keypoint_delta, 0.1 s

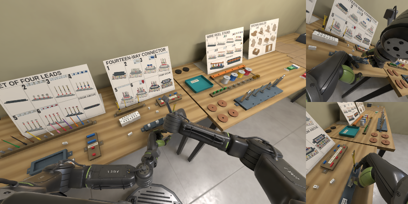R 106 573 405, -31 82 48, 89 7 44, 15, tips 15 25 125, 15 69 125, 7 43 74, -10 40 66, -22 39 60. L 70 569 281, 79 37 49, 53 0 -85, 7, tips 15 -31 124, 15 -63 125, 7 -44 74, -10 -40 66, -22 -39 59. Base. Head 6 49. Camera 1426, 0 75 66, 100 0 0

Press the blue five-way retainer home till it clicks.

R498494498496500497504501501t500500500i498505501m500500499r500500500l500500500 L500500501t500501500i500500500m500500500r500500500l501500499 B500500500
